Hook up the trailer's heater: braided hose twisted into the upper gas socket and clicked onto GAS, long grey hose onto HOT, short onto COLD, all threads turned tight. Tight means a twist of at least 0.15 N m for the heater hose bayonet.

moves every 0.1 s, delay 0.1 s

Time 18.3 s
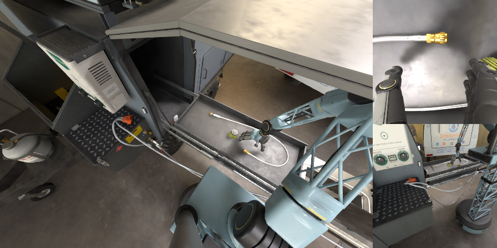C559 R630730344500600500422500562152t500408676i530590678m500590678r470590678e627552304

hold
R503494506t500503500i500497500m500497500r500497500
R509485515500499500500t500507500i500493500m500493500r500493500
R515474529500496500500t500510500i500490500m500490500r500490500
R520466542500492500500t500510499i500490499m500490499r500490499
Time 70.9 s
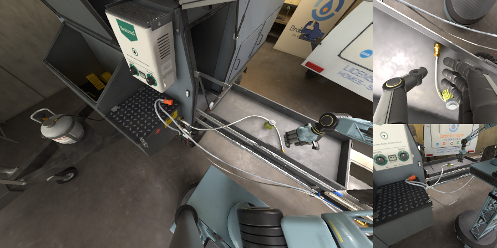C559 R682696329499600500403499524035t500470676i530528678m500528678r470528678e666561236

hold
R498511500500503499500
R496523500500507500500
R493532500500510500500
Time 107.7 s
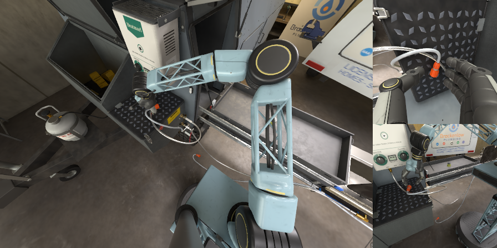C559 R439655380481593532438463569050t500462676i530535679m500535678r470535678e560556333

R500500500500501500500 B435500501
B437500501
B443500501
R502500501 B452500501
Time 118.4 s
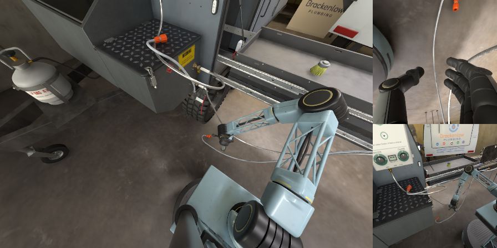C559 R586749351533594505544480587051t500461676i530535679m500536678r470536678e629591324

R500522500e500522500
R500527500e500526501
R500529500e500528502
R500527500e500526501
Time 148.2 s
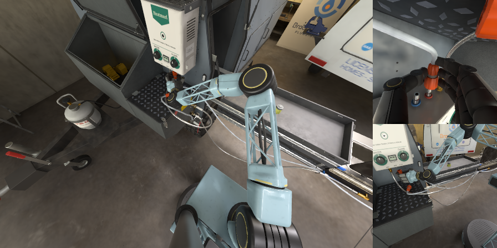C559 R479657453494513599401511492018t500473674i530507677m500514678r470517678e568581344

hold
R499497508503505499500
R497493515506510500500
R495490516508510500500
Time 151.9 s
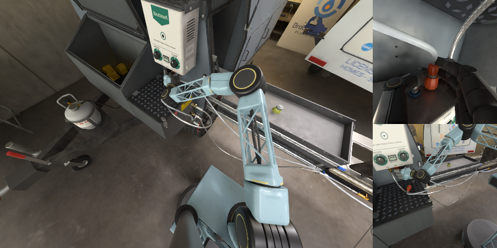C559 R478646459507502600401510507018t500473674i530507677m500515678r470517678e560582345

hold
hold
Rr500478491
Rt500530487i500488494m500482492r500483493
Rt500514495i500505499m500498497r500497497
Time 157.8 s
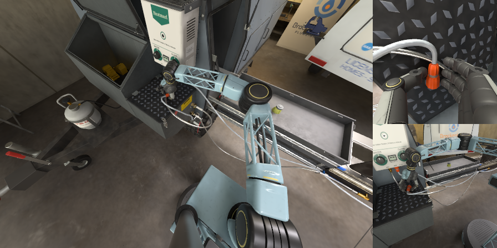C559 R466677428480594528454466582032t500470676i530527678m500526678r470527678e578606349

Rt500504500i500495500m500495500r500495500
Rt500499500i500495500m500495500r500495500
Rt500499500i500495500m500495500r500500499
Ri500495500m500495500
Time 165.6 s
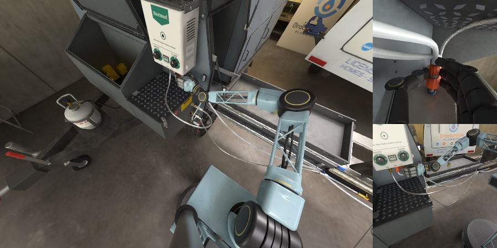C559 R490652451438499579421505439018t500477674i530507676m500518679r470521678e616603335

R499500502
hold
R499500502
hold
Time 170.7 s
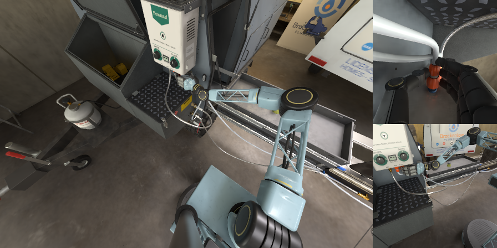C559 R490648451438500579421505438018t500477674i530507676m500518679r470521678e616598334

R498477502e499496500
R498479503e499497500
Re498499501
R498480503
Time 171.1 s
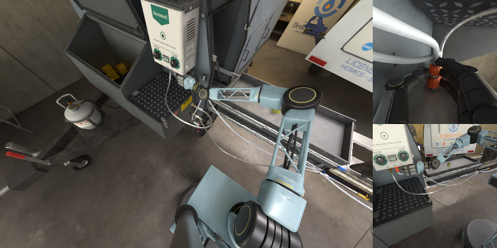C559 R490647451438501579422504438018t500477674i530507675m500519679r470521678e616597333

hold
hold
R498481503507500503500
R499480503510500505500
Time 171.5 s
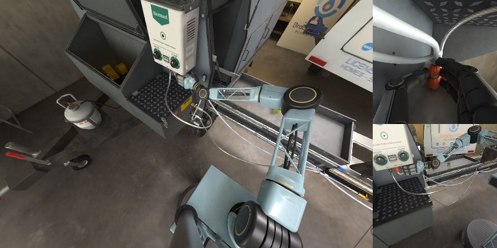C559 R490646451438500579422504438018t500477674i530507675m500519679r470521678e617597333

R499479503509500505500
R499477503
hold
hold
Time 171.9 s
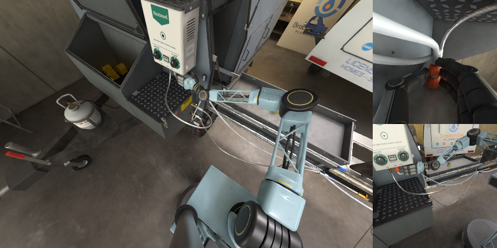C559 R490646451438495578421505438018t500477674i530506675m500518679r470521678e618602333

R499475502
R499473502e500500500
R499472502e501503500
R501497497501500500500e500500500
hold
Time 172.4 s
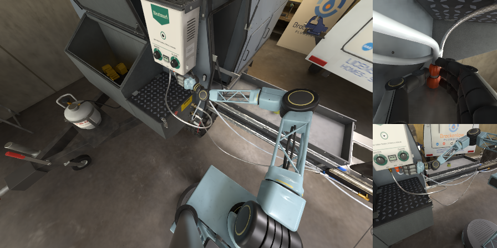C559 R490646450438496578422504438018t500477674i530507675m500519679r470521678e618602333

hold
hold
hold
hold
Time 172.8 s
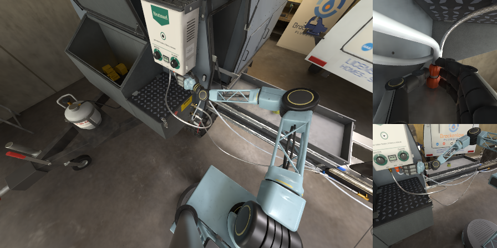C559 R490646451438497578422504438018t500477674i530507675m500518679r470520678e617601334

R501496499
hold
R501499499
R501502499
R501500499
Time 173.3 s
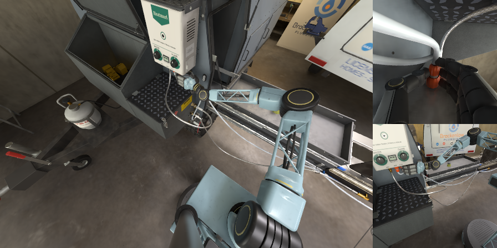C559 R490646451438497578421504438018t500477674i530507675m500518679r470520678e617601334

R501498499
R501497499
hold
hold
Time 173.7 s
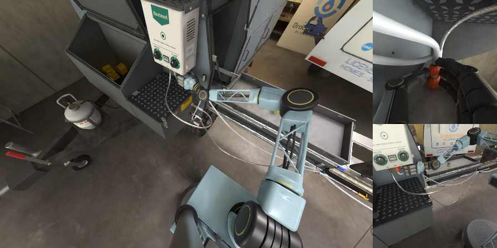C559 R490646451438497578421504438018t500477674i530507675m500518679r470520678e617601334

Rt500530486i500489495m500480491r500485494
Rt500514494i500504500m500494495r500497497
Rt500494501i500521503m500510499r500510500
Rt500486502i500520503m500515499r500514500
Rt500484502i500524503m500516500r500514501
Rt500489501i500522501m500510500r500507500
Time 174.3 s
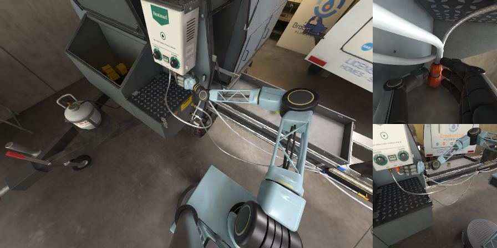C559 R490646451438495578421505438036t500470675i530524677m500529678r470531678e617601334

Rt500496500i500510500m500503500r500502500
Rt500499500i500501500
R503501496
R508503491499500500500i500497500
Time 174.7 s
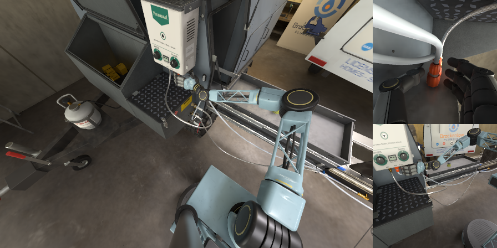C559 R490646451438495578421505438049t500463676i530537678m500535678r470535678e617602334

R513504486498501500500
R516504482498501500500e515494490
R517504477497503500500e515487488
R519505471495505500500e514477486
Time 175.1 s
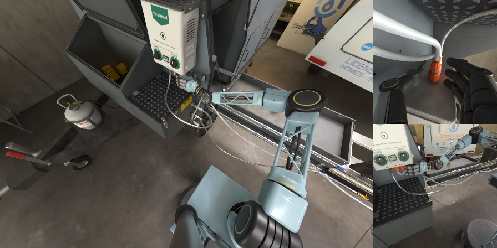C559 R495648445439497579421504439049t500463676i530535678m500535678r470535678e622599331

R516503463494507499500e505463487
R511503455493511498500e494455490
R505502453493513497500e486454493
R502502456494513497500e480461497
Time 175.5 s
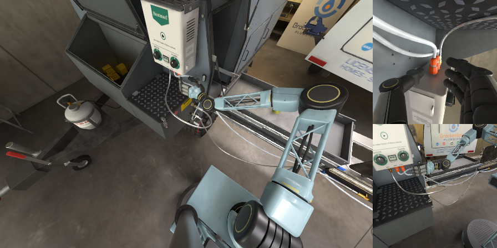C559 R501649430449504586414500449048t500463676i530535678m500535678r470535678e624587326

R501501465495511497500e481470499
R501501473496509498500e484479500
R500501483497506498500e489487501
R499500492499503499500e493494501
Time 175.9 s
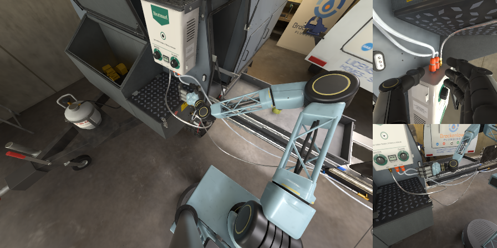C559 R502650417461511592408500461048t500463676i530535678m500535678r470535678e618575325

hold
R500500500
hold
hold
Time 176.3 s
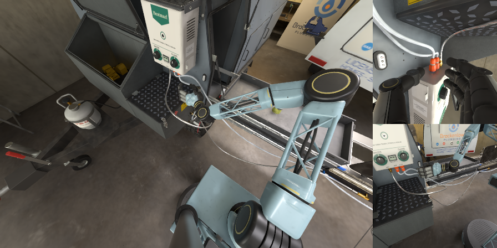C559 R502650415463512592407500462048t500463676i530535678m500535678r470535678e617573325

hold
R498498514502496501500
R496496529503491502500
R496496542504487503500e518530502
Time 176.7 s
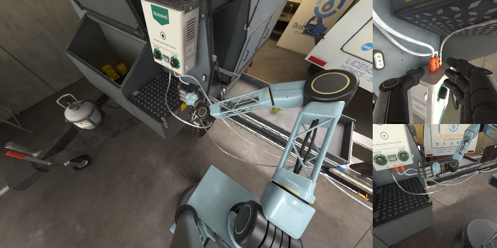C559 R501649421458510590409500458048t500463676i530535678m500535678r470535678e618575326

R495496546505486504500e521542504
R494496545505486503500e519546505
R493496541505488503500e512543506
R492497533503491502500e504534507
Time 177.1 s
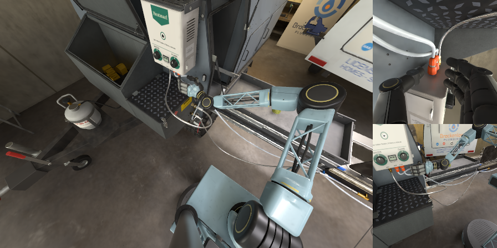C559 R498648436444503583417500444048t500463676i530535678m500535678r470535678e623587327

R490498525502495501500e496525509
R487497521
R485497519501499500500
R486498518
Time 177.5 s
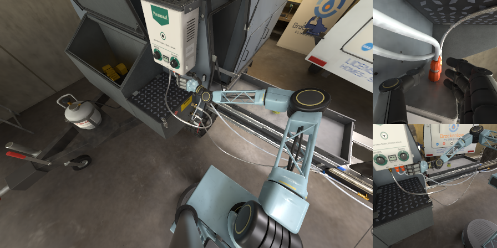C559 R493646448439500579421500439048t500463676i530535678m500535678r470535678e621598332

R488498516
R493498510
R496499503
hold
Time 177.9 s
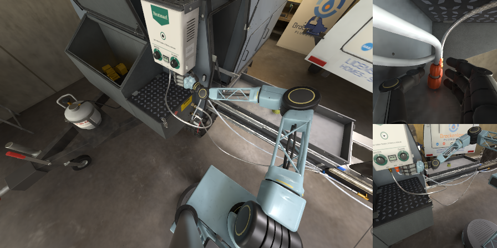C559 R490646452439500579421500439048t500463676i530535678m500535678r470535678e617599334

hold
hold
R500501500t500501500i500498500m500498500r500499500
R501502500t500505500i500495500m500495500r500496500
hold
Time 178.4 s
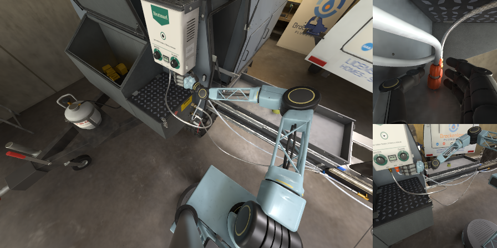C559 R490646452439500579421500439047t500464676i530534678m500534678r470534678e616599334

Rt500505500i500495500m500495500r500496500
Rt500505500i500495500m500495500r500496500
Rt500505500i500495500m500495500r500496500
R499499501503500502500t500504500i500495500m500495500r500496500
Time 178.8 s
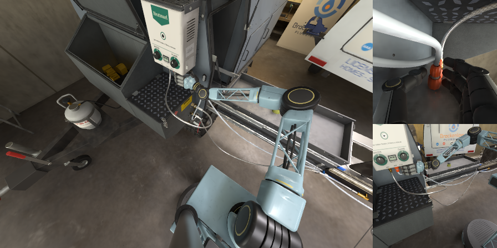C559 R490647452439500579421500439033t500470676i530527678m500527678r470528678e616599334

R498499503507500503500t500504500i500495500m500495500r500496500e503528503
R498500505509500503500t500504500i500495500m500495500r500496500
R499498505509500503500t500504500i500495500m500495500r500496500
R500494503t500504500i500495500m500499500r500501500
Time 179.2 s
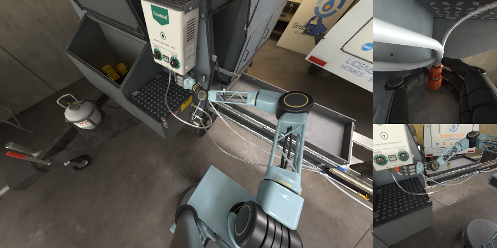C559 R489646453439491579421503439025t500474676i530522678m500523678r470526678e617607335

R501492501t500504500i500495500m500501500
R501490500t500499500i500495500m500501500
R500491499t500506498i500497499m500495499r500495499
R500492499t500520492i500490496m500486496r500487497
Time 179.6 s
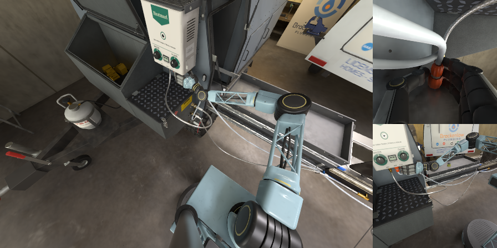C559 R489644454439488578421504439026t500475676i530518679m500525679r470527678e617609335

Rt500534483i500484493m500477492r500481494
Rt500537480i500482492m500476490r500480493
Rm500475490r500480493
hold
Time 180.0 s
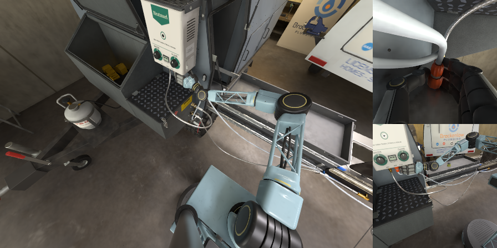C559 R489644454439488578421505439023t500477675i530517677m500523678r470525677e617609335

R502495498t500519492i500491496m500487496r500490497e501503500
R502498498t500499500i500500501m500500501r500500501
R502500498i500501500m500501500r500501500
hold
R501501498498500499500t500500499i500500499m500500499r500501499
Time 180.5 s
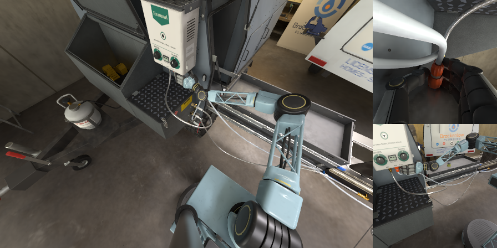C559 R489644454439488578421505439027t500475675i530518678m500525679r470526678e617610335

R502502496495500497500t500499500i500501500m500500499r500501500
R502504494493500495500t500496500i500505500m500504500r500505500
R502505492492500494500t500494500i500510499m500504499r500506500
R502505494493500495500t500494500i500510499
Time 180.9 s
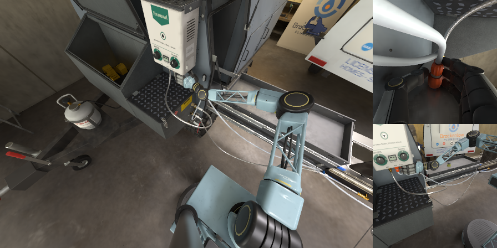C559 R489645453439493579421504439030t500473675i530522679m500527678r470528678e617605335

R501503497i500506500m500501500r500501501
R500503499498500499500t500499500i500502500r500499500
Ri500499500m500499500r500497500
Rr500497500
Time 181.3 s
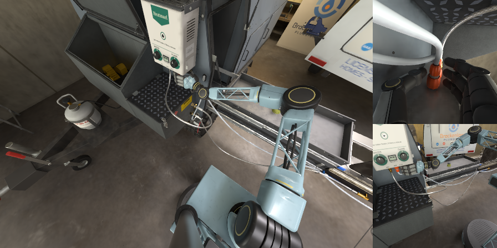C559 R490646452438501579421504438038t500468675i530530678m500530678r470532678e616597334

Rr500497500
hold
Rt500502500i500498500m500497500r500498500
Rt500504500i500496500m500495500r500495500
hold
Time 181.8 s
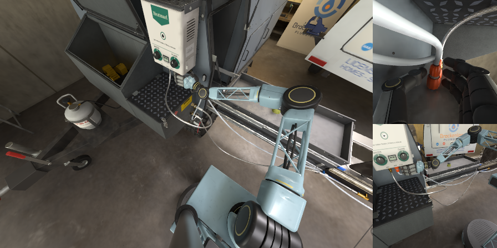C559 R490646452438501579421504438036t500469675i530529678m500529678r470529678e616597334

Rt500504500i500496500m500495500r500495500
Rt500504500i500496500m500495500r500495500
Rt500504500i500496500m500495500r500495500
Rt500504500i500496500m500495500r500501500
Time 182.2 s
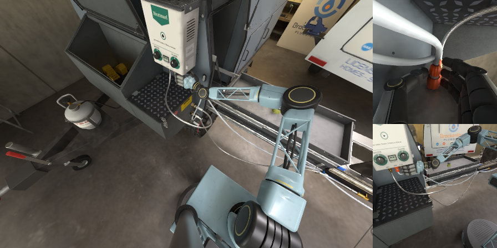C559 R490646452438501579421504438026t500473675i530524678m500523678r470524678e616597334

Rt500499501i500496501m500501500
Ri500496501m500501500
Ri500495500
Rt500499500i500494500
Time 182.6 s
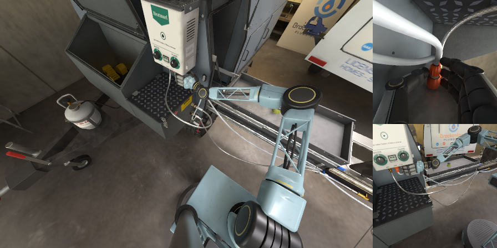C559 R490646452438501579421504438025t500474676i530519678m500522678r470525678e616597334

Ri500494500
Rt500507498i500497499m500496499r500497499
Rt500520493i500491496m500489497r500490497
Rt500531485i500485492m500483493r500483494
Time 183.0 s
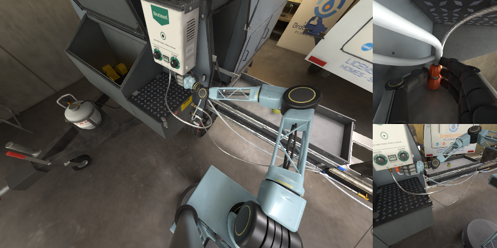C559 R490646452438501579421504438024t500474676i530515679m500522678r470524678e616597334

Rt500526488i500487494m500485494r500486495
Rt500529487i500487495m500483494r500483495
Rt500532484i500486494m500481493r500482494
Rt500535482i500484493m500479492r500480493
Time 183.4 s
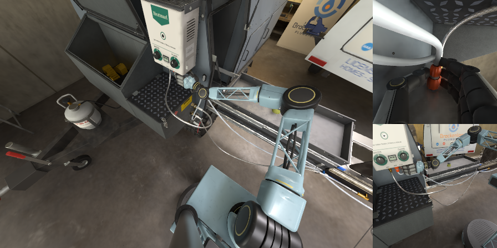C559 R490646452438501579421504438019t500478675i530511676m500521678r470523678e616598334

Rt500532484i500486494m500481493r500482494
Rt500531484
Rt500533483i500486494m500480493r500481494
R500497500500500499500t500535482i500485493m500479492r500480493
R499496502501500498500e499498500
R498494503502500498500t500533483m500480492r500481493e497498501
R498493504503500498500e495497502
